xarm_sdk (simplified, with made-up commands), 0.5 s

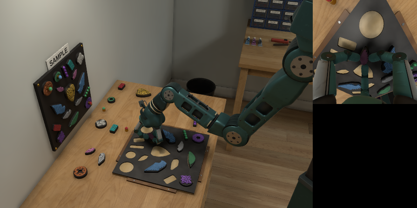R 467 240 25, 1 0 -100, -56 -83 -1, 23, tips 0 -22 136, 16 10 136, -17 10 136. Base. Camera -316 722 906, 67 -43 -61, -54 -84 0
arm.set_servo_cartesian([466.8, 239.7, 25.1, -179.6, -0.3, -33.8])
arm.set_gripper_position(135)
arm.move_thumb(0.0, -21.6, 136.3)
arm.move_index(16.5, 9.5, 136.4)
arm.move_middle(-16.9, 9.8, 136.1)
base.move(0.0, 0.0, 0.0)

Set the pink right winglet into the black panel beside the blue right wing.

arm.set_servo_cartesian([464.9, 239.1, 11.3, -179.6, -0.9, -37.2])
arm.set_gripper_position(49)
arm.move_thumb(0.0, -15.6, 132.8)
arm.move_index(11.5, 2.5, 131.4)
arm.move_middle(-12.9, 3.8, 133.1)
